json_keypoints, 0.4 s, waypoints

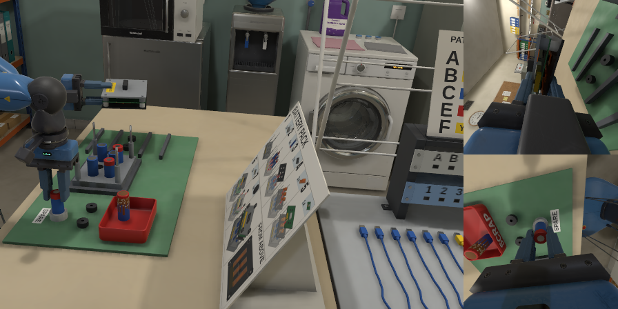R 474 -196 869, 0 0 -100, -100 0 0, 26. L 471 214 963, 98 20 -1, 0 0 -100, 34. Base. Camera 863 -1061 1414, -2 90 -43, 100 5 7
{"right": {"points": [474.7, -195.4, 988.8, 496.9, -195.6, 868.7, 451.3, -195.7, 868.9]}, "left": {"points": [353.8, 190.1, 963.4, 471.3, 213.9, 935.6, 471.6, 214.1, 990.0]}, "base": [0.0, 0.0, 0.000]}

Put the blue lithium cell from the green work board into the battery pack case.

{"right": {"points": [473.5, -195.1, 1000.5, 483.3, -195.4, 880.4, 463.3, -195.4, 880.5]}, "left": {"points": [353.5, 189.9, 963.7, 471.1, 213.7, 954.0, 471.0, 213.8, 974.0]}, "base": [0.1, 0.0, 0.000]}
